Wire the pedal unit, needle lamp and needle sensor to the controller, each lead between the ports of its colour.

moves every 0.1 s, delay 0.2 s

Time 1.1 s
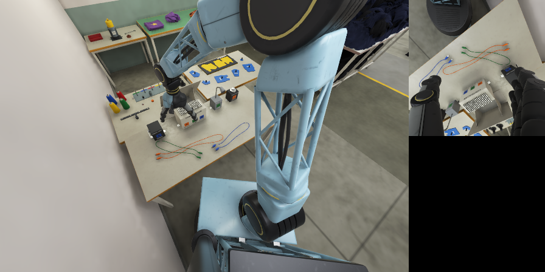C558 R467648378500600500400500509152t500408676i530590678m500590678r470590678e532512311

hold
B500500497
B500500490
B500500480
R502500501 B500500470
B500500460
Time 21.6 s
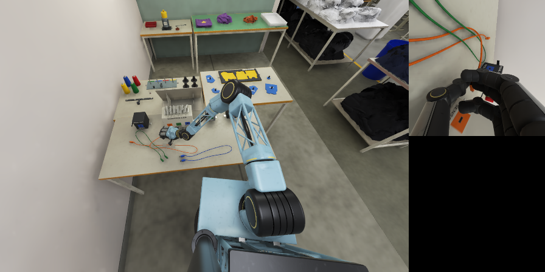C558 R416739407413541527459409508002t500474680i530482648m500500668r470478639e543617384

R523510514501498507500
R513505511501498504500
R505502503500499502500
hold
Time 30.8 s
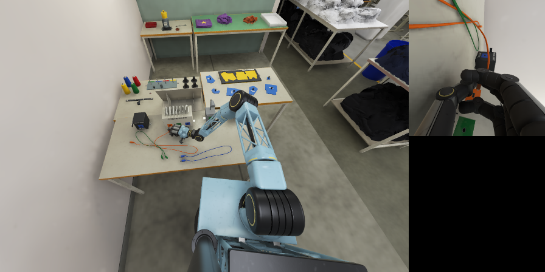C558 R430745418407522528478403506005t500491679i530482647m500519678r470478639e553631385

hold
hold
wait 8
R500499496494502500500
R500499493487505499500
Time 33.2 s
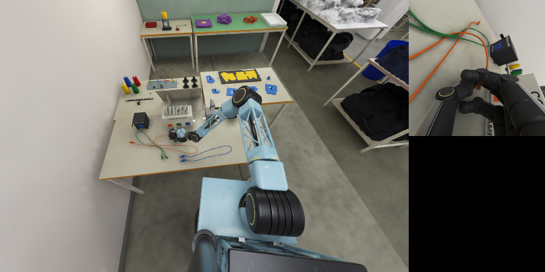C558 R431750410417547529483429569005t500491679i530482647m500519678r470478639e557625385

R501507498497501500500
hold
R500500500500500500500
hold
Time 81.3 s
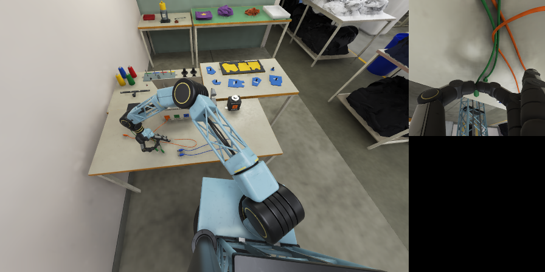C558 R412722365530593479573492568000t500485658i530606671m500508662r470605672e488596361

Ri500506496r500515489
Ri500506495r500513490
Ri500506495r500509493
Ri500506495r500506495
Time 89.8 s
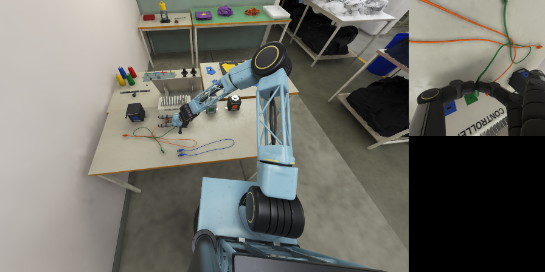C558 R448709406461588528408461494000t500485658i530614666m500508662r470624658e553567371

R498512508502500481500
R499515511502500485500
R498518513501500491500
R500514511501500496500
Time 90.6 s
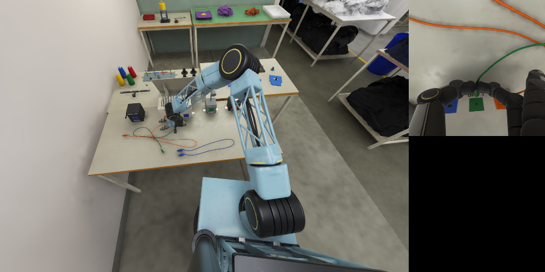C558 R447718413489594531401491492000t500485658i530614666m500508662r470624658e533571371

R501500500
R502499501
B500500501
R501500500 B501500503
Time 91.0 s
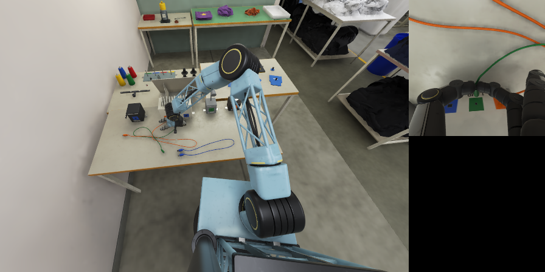C558 R447718413489594531401491492000t500485658i530614666m500508662r470624658e533571371

R501500499 B502500504
R502500499500501500500 B502500505
R505499500 B502500506
R506499500500501500500 B503500508
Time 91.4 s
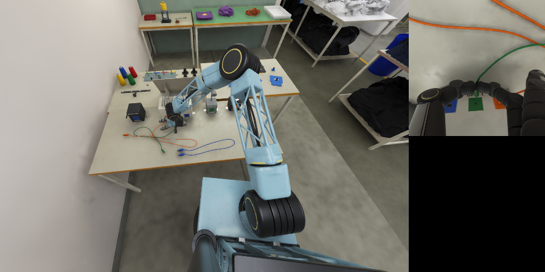C558 R448718413489594531401491492000t500485658i530614666m500508662r470624658e534571371

R507500501500501500500 B504500510
R508501501 B504500511
R510500502500502500500 B504500511
R512499502500503500500 B505500512
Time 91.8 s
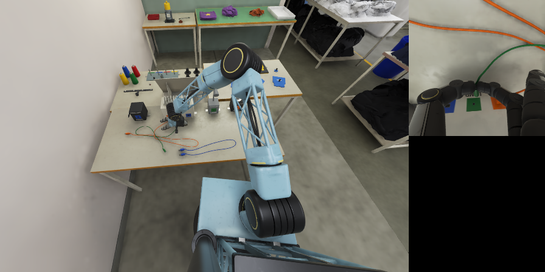C558 R450718414490594532401491494000t500485658i530614666m500508662r470624658e535570371

R514500503 B505500514
R514500503499502500500 B506500516
R515500502500503500500 B506500516
R516500503500503500500 B507500517
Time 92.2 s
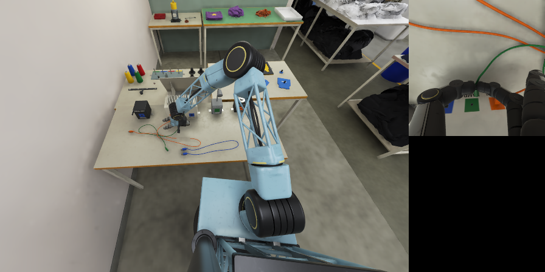C558 R455718414491594532400491497000t500485658i530614666m500508662r470624658e538569371

R519500503500503500500 B507500518
R520499503500504500500 B507500520
R521499503500504500500 B508500520
R522500503500504499500 B508500521
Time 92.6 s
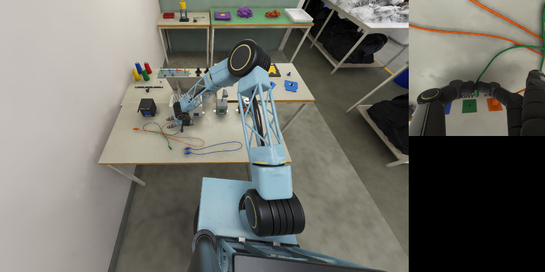C558 R463718416492594532400491502000t500485658i530614666m500508662r470624658e542567371

R524501504500504499500 B509500522
R524500503500504500500 B509500523
R525499503500504500500 B509500523
R527500503500504500500 B509500524
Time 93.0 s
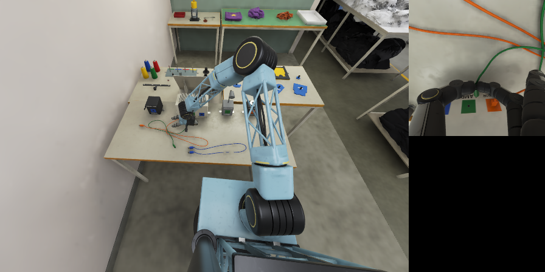C558 R473718417495594533401492508000t500485658i530614666m500508662r470624658e546565370

R527500502500505500500 B509500524
R528500502500505500500 B509500525
R529500502499505500500 B510500525
R529500501499505500500 B510500525
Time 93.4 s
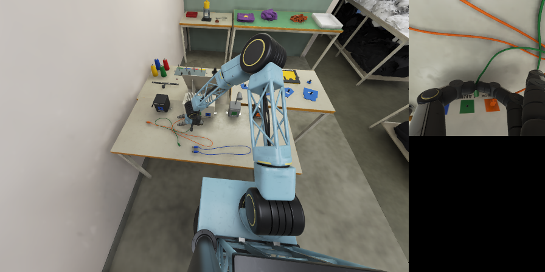C558 R484718419496594533401491514000t500485658i530614666m500508662r470624658e552562369

R529500501500505500500 B510500525
R529499500500505499500 B510500526
R530499499500505499500e517495496 B510500526
R530501500500505500500 B510500526
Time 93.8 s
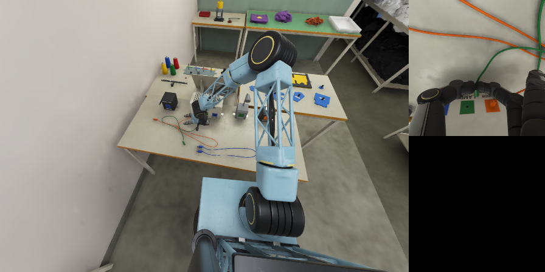C558 R496718419498594533403491521000t500485658i530614666m500508662r470624658e558559368

R531500499500505500500 B510500526
R530499498500505500500 B510500526
R530500498500505500500 B509500525
R530500497500505500500 B509500525
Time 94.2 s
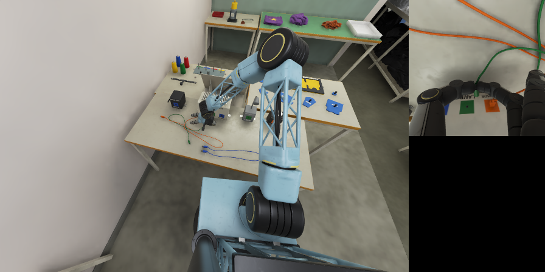C558 R509718419501594533405491528000t500485658i530614666m500508662r470624658e565557366

R530500497500505500500 B510500524
R529500497500505499500e517496495 B510500524
R530501497499505499500 B509500524
R528500496500505500500 B508500523
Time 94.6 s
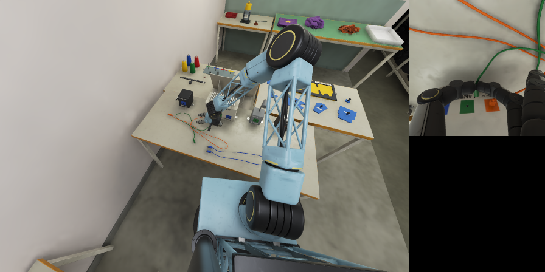C558 R522718418503594533407491535000t500485658i530614666m500508662r470624658e572555364

R527499495500505500500 B508500522
R526500495500505500500 B509500521
R526500495500504500500 B509500521
R525500495500504500500e515497494 B508500520
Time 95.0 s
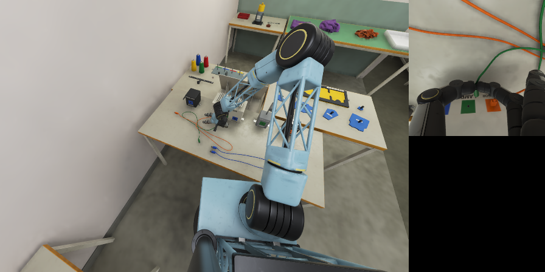C558 R534718416506594532410491542000t500485658i530614666m500508662r470624658e578553361

R524500494500504500500e515498495 B507500519
R523500494500504500500e513497495 B507500518
R522500495500504500500e512497494 B506500517
R521500495500504500500e511498494 B506500516
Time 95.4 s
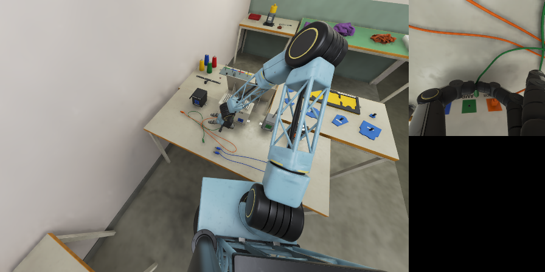C558 R544718414508594532412491547000t500485658i530614666m500508662r470624658e584552359

R520499494500503500500e510497494 B506500514
R518499495500503500500e509497495 B505500513
R517500496500503499500e509498496 B505500512
R515500496500503499500 B504500511
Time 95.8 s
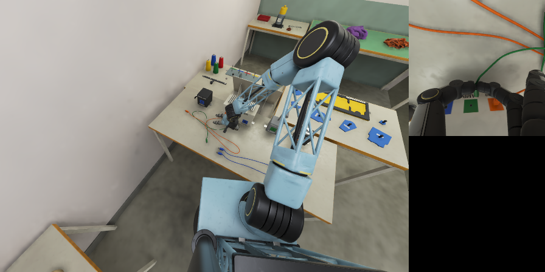C558 R553718411509594532415491552000t500485658i530614666m500508662r470624658e589551356

R514500496500503500500 B504500510
R512500496 B503500508
R511500496500502500500 B503500507
R510500497 B502500505
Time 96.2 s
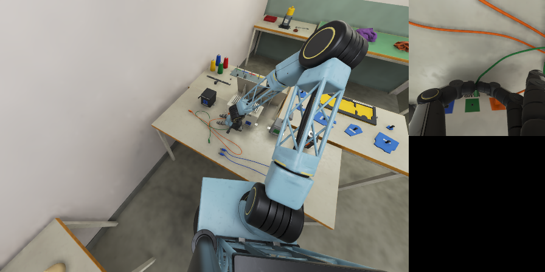C558 R558718410511594531417491555000t500485658i530614666m500508662r470624658e592550354

R508500498499501500500 B502500504
R507500499500501500500 B501500503
R505500500500501500500
R504500499500501500500
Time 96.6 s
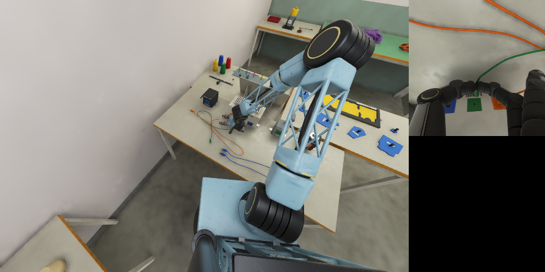C558 R563718409511594531418491557000t500485658i530614666m500508662r470624658e594550353

R504499499
R503500499
R502500500
hold
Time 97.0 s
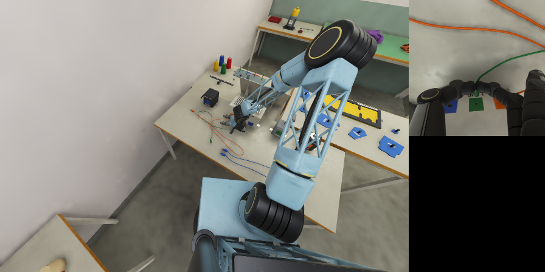C558 R565718408512594531419491558000t500485658i530614666m500508662r470624658e595549353

hold
hold
R505502508
R509504516
R512505520
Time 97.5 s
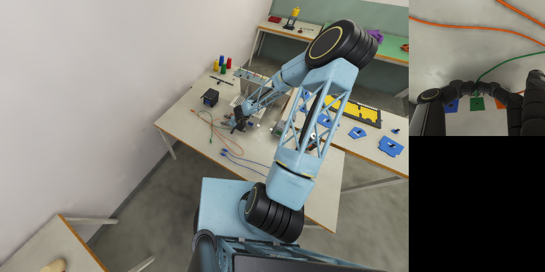C558 R565718408512594531419491558000t500485658i530614666m500508662r470624658e595549352

R512504520
R510502517e502505503
R508501513e503504502
R505500507
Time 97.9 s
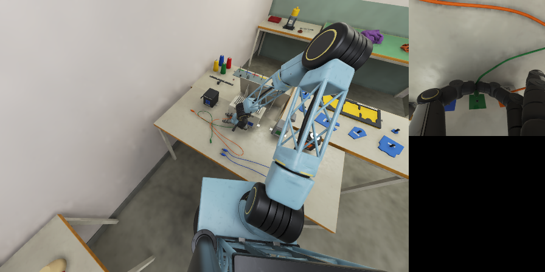C558 R570720417512595531419491558000t500485658i530614666m500508662r470624658e594552355

hold
hold
hold
hold
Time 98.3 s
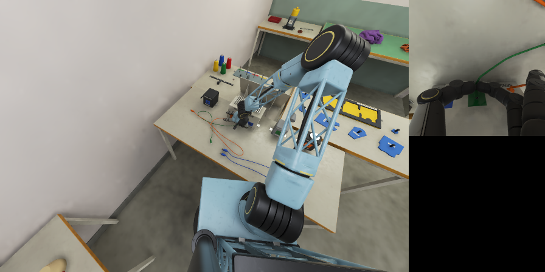C558 R572720419512594531419491558000t500485658i530614666m500508662r470624658e595553355

R501500501
R502500502
R502500502
R501500502500499500500
R501500502500497500500
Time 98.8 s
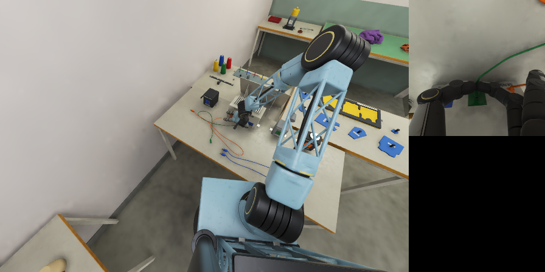C558 R572720420512594531419491558000t500485658i530614666m500508662r470624658e595553355

R501500502500496500500
R500499502500495500500
R500499503500495500500
R500500503500496500500
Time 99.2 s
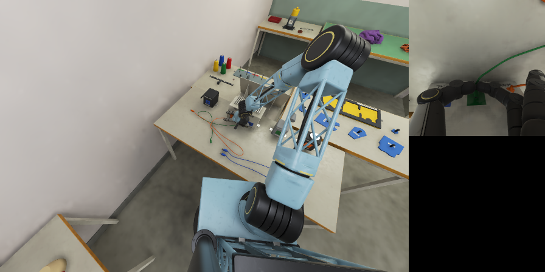C558 R572720421510594531416491553000t500485658i530614666m500508662r470624658e595553355

R501500503500497500500
R503499505i500506495r500504496
R504499507
R504499509
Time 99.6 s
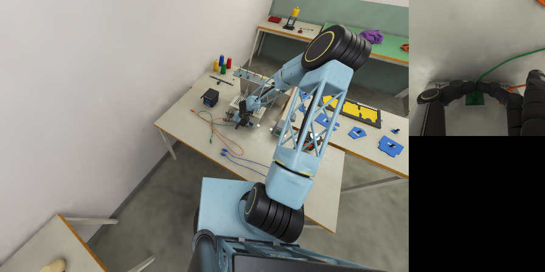C558 R572720421509595531414491550000t500485658i530614666m500508662r470624658e595553355

R504500508i500506495
Ri500506495
R503500506
Ri500506495
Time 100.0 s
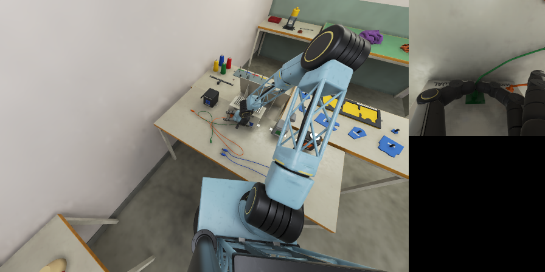C558 R574720423509595531414491550000t500485658i530618663m500508662r470625657e595553355

hold
hold
R501499503
R500499502
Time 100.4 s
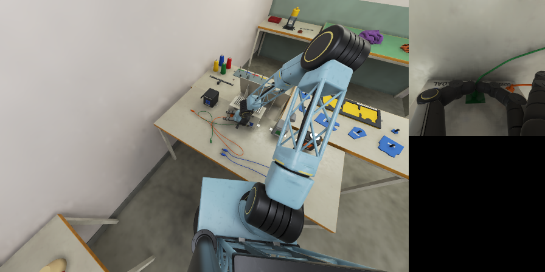C558 R574720423509595531414491550000t500485658i530622659m500508662r470625657e595553355

R499500501
R499500500500499500500
hold
R499500500
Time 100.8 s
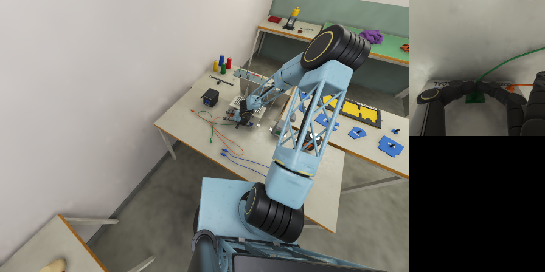C558 R573720422509595531414491550000t500485658i530623658m500508662r470625657e594553355

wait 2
Rt500501500i500501499m500505498r500501499
Rt500497500m500510498
Rt500492500m500515497
Rt500488501i500502498m500514499r500501499
Rt500492500m500507501
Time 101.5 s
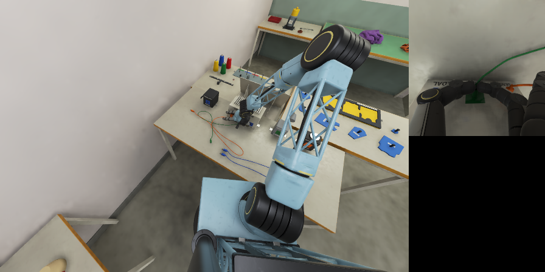C558 R573720422509595531414491550003t500485658i530623659m500511660r470625657e594553355

Rt500497500m500501501r500501499
Ri500503497m500499501
hold
hold
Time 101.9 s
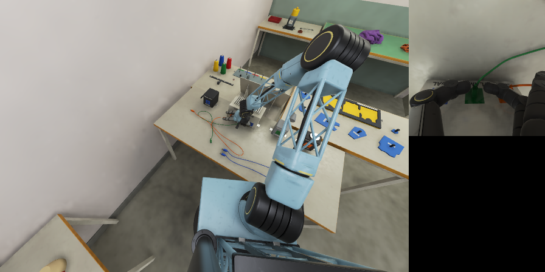C558 R573720422509595531413491549023t500476658i530622659m500522660r470624658e594553355

hold
R497487493e500489491
R493475486500501500500e496478484
R486470480501506500500i500504496
R479473478501512499500
R476480480500519499500
